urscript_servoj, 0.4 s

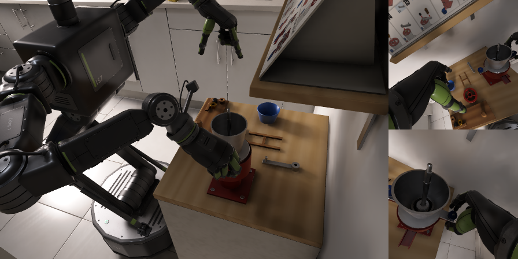R joints 88 53 -84 107 -119 69 -112, 544 -196 170, 1 17 -98, 99 -10 0, 36, tips 15 21 124, 24 72 125, 6 72 125, -10 40 66, -22 39 60. L joints 119 40 -91 113 84 -79 80, 462 85 323, 0 -17 -98, -100 -1 1, 71, tips 15 12 123, 15 -104 124, 6 -43 76, -10 -40 66, -21 -39 59. Torso joints 336. Base. Camera 687 -588 686, -34 66 -68, 92 37 -10
servoj([1.5323, 0.9206, -1.4654, 1.8729, -2.0764, 1.2089, -1.9562]) # right
rq_move(160) # right
set_thumb([0.015, 0.021, 0.124]) # right
set_index([0.024, 0.072, 0.125]) # right
set_middle([0.006, 0.072, 0.125]) # right
set_ring([-0.010, 0.040, 0.066]) # right
set_little([-0.022, 0.039, 0.060]) # right
servoj([2.0792, 0.6971, -1.5885, 1.9787, 1.4661, -1.3875, 1.3995]) # left
rq_move(66) # left
set_thumb([0.015, 0.012, 0.123]) # left
set_index([0.015, -0.104, 0.124]) # left
set_middle([0.006, -0.043, 0.076]) # left
set_ring([-0.010, -0.040, 0.066]) # left
set_little([-0.021, -0.039, 0.059]) # left
set_torso([0.336])
set_base([0.000, 0.000, 0.0000])

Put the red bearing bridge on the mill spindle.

servoj([1.5628, 0.9193, -1.4481, 1.8693, -2.0409, 1.2393, -1.9735]) # right
set_index([0.024, 0.073, 0.125]) # right
set_middle([0.006, 0.073, 0.125]) # right
set_little([-0.021, 0.039, 0.060]) # right
servoj([2.0302, 0.7220, -1.5995, 2.0054, 1.4249, -1.3383, 1.3752]) # left
rq_move(105) # left
set_thumb([0.015, -0.002, 0.124]) # left
set_index([0.015, -0.095, 0.126]) # left
set_middle([0.007, -0.044, 0.075]) # left
set_base([0.000, 0.000, -0.0002])
